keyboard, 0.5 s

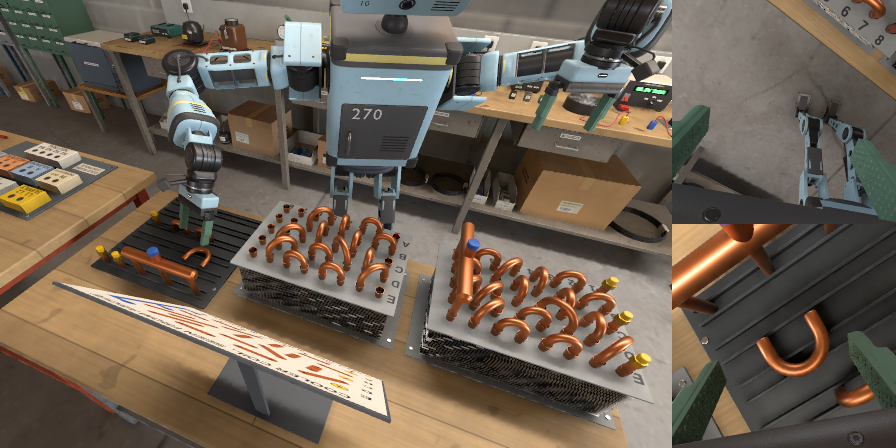R -359 595 601, -23 90 -36, -77 6 64, 96. L 508 265 637, 0 100 0, -100 0 -4, 110. Base. Camera 705, 3 67 74, 100 -5 0

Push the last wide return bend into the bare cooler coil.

R> a5 f38 w2 k5 q14 j7
